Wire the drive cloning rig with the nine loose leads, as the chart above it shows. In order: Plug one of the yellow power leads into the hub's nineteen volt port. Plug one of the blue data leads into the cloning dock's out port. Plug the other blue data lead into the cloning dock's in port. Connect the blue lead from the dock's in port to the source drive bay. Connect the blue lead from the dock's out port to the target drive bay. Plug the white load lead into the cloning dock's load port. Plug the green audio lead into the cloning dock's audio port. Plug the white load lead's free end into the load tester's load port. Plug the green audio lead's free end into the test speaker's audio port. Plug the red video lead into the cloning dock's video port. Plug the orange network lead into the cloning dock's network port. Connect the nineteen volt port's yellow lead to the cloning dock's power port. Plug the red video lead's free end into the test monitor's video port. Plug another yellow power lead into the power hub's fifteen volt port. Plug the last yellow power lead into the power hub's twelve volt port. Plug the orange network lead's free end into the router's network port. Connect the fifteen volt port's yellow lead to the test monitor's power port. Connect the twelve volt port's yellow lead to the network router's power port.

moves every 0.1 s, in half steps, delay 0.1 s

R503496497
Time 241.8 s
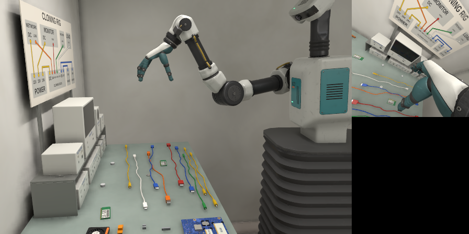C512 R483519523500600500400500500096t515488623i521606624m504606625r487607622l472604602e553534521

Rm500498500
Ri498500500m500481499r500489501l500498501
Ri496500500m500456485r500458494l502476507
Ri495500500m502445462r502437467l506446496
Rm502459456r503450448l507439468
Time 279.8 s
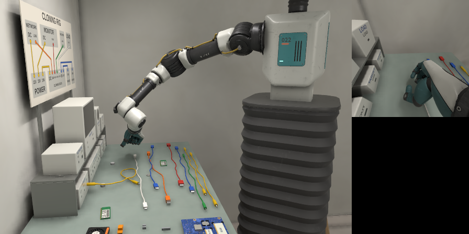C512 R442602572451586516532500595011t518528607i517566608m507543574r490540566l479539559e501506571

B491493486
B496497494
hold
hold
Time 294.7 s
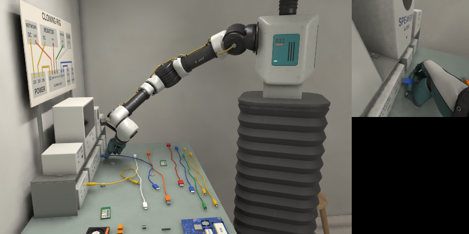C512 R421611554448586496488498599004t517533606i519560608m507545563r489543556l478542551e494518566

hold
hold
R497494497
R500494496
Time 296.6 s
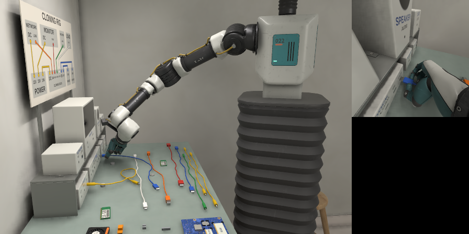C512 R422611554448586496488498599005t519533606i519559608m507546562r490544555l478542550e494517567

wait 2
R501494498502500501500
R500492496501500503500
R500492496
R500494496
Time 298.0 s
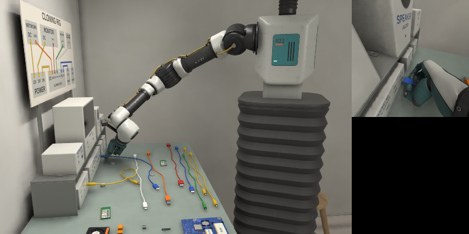C512 R421612553448585496488497599005t519533606i519559608m507546562r490544555l478542550e495518566

R497490497
R497492497t499507496i501491495m500499501r500499500l500500501
R497494497t500509495i502489493
Rt500511494i502487492
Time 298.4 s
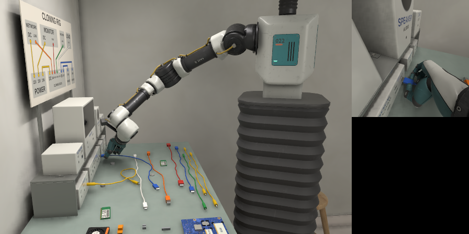C512 R421611553448585496488497599004t518533606i519559608m507545562r490543555l477542551e494518566

Rt501513493i502486491l501500500
Rt501515492i502484490
Rt502517490i503482488
Rt502519489i501480487
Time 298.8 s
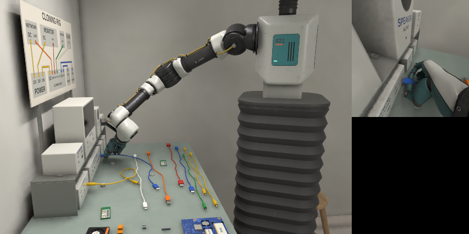C512 R421611554447585496488497599004t518533606i521560608m507545563r490543555l478542551e494518566

Ri502479487
R500496496500502500500t503523485i505476483
R498496495499504502500t503524484i505475482
R498496495500506504500
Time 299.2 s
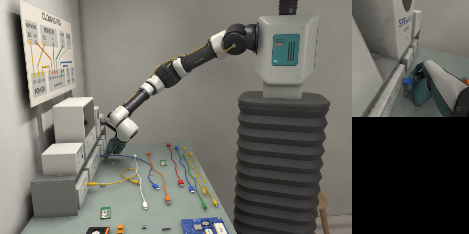C512 R420611553447585496489497599004t518533606i518560609m507545563r490543555l478542551e494518566

R495496496500506504500
R493496495
R492496494499502502500
R490496493
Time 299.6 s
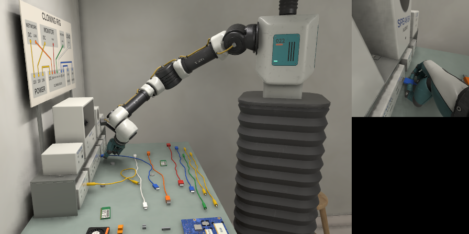C512 R420611553446584498492497600004t517534606i518560609m507545563r490543555l478542551e495520565

R488496493
R488496493
R485496494
R483496493
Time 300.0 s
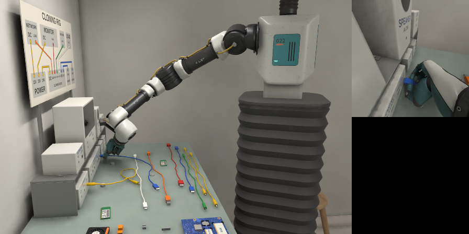C512 R420611553445584499493497600004t517534606i518560609m507545563r490543555l478542551e495520564

R483494493
R483494493
R486494492
hold
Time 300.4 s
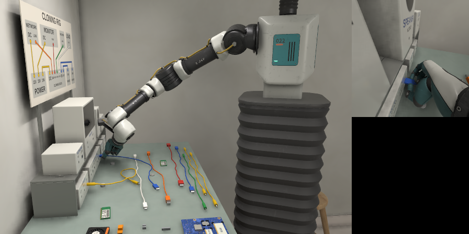C512 R418611553445584499493497600003t515534606i518560609m507545563r490543555l478542551e495521563

hold
hold
R494494493
R499494493t505518490i505479486
Rt501507497i501492496
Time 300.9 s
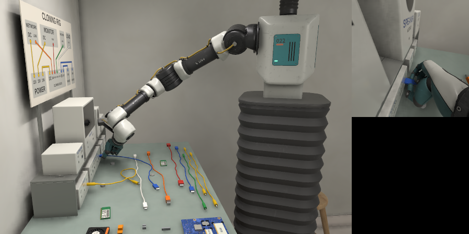C512 R418611553445584499493497600003t515534606i518560609m507545563r490543555l478542551e495521563

R499496493t500499500i500501500
Rt500497500i500503500
Rt500494501i499505500
Rt500491501i499508499m500499505r500498504l501498504
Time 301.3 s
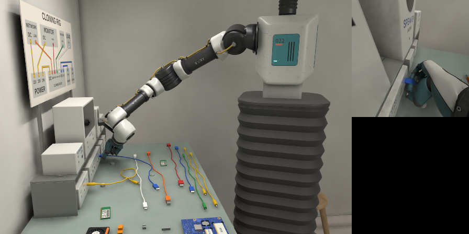C512 R418611553445583498493497600005t515533606i518563610m507545563r490543555l478542551e495521563

Rt501494501i499507498m500499506r500499503l500499503
Rt502498500i500503498m500500506r500498507l501498506
Ri500499499m500500506r500499504l500499503
Rm500500505l500500503
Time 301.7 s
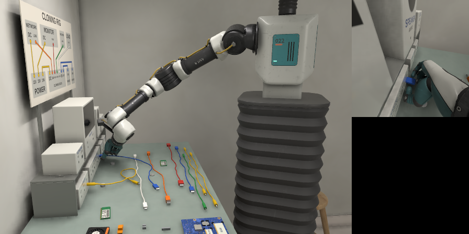C512 R417611552445584498492497600017t516526607i517570608m507544568r490541560l478540554e495521563

Rm500500504r500500502l500500502
hold
Rr500500502
Rr500500502l501500501
R507490499r500500502l501500501
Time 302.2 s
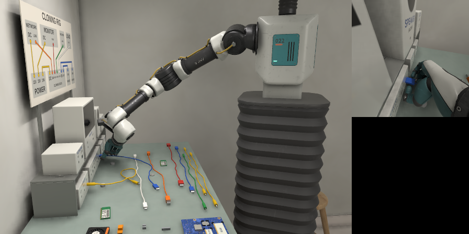C512 R418611552445584498493497600015t517526606i517568607m507544574r490540564l478539558e495521563

R515480500
R527472503
R537472505501502498500
R548472505500502496500
